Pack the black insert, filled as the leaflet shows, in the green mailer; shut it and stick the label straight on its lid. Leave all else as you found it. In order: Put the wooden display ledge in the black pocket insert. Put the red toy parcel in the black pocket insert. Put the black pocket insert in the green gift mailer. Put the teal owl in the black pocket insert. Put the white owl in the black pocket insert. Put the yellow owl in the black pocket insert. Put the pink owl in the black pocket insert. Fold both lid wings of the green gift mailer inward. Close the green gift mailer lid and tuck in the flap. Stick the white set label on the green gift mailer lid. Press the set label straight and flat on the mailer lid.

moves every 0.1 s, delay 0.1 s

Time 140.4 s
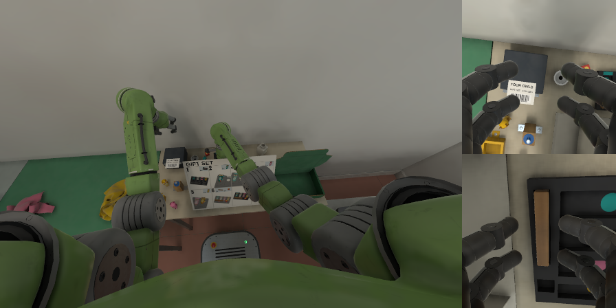C558 R485700358501599489485511598036t518474646i518526646m482526646r482474646e520624297 L422635366492591541598500519038t518527647i518473647m482473647r482527647e442604268 E495558

R513494501509495508500t500502500i500498500m500498500r500503500 L505507501499511504500t500499500i500501500m500501500r500499500e500510504
R526488502517490516500t500504500i500495500m500496500r500505500 L510516503498522508500t500495498i500507498m500507498r500493498
R539478504521488519500e527523470 L514520504497528511500t500498499i500503499m500503499r500497499e501523509
R543467510522487518500t500501500i500499500m500499500r500501500 L514519503498529512500t500499500i500501500m500501500r500499500
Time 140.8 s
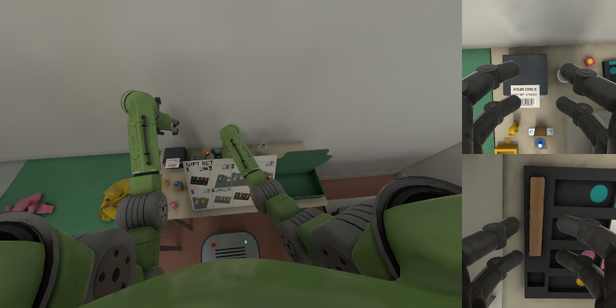C558 R493695360484599506474490596029t518477646i518522646m482523646r482478646e532633283 L425641367494591541599510493031t518524646i518477646m482477646r482523646e442609270 E495558

R545461514522488516500t500507498i500490497m500489497r500511497 L513520504498528511500i500498501m500498501r500502501
R545460514520489512500t500500501i500499500m500499500r500501500 L511520504497527510500
R543457515518490509500t500505499i500492498m500492498r500508498 L509518504498525510500
R542457513517490507500t500498501i500503501m500503501r500496501 L508518503498524510500i500499500r500501500
